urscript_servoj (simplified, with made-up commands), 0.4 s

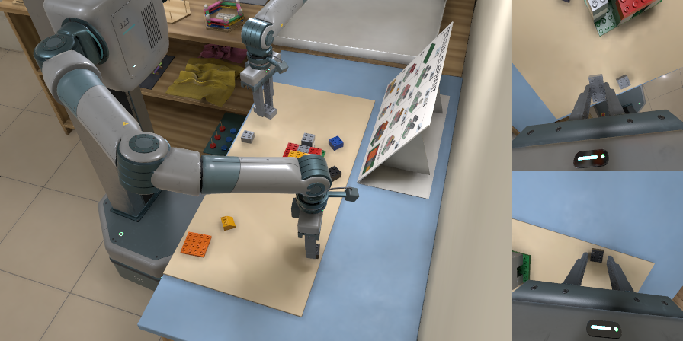R joints 92 33 -106 66 -83 77 18, 749 -294 50, 0 0 -100, 25 -97 0, 46. L joints 90 28 -97 126 85 -84 87, 450 73 79, 0 0 -100, -21 -98 0, 30. Torso joints 645. Camera 1011 -942 1142, -34 56 -76, 90 43 -8
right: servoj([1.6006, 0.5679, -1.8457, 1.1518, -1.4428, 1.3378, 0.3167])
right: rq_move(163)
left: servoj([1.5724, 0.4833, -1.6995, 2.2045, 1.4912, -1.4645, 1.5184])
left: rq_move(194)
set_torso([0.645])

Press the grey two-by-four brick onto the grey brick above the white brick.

right: servoj([1.6073, 0.5692, -1.8443, 1.1541, -1.4399, 1.3444, 0.3171])
left: servoj([1.6205, 0.4340, -1.6893, 2.0531, 1.5585, -1.4599, 1.0588])
left: rq_move(253)
set_torso([0.641])
